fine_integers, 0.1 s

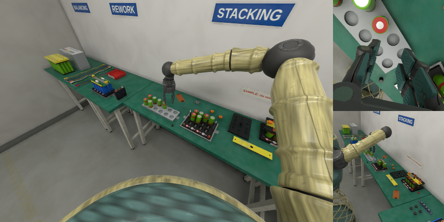R 767 103 128, 0 -1 -100, 23 -97 1, 39. Camera 131 13 644, 70 12 -70, 17 -99 0
76720,10280,12838,31112,3680,-61,3943

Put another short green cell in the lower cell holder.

77916,13143,11991,31143,3672,67,3942
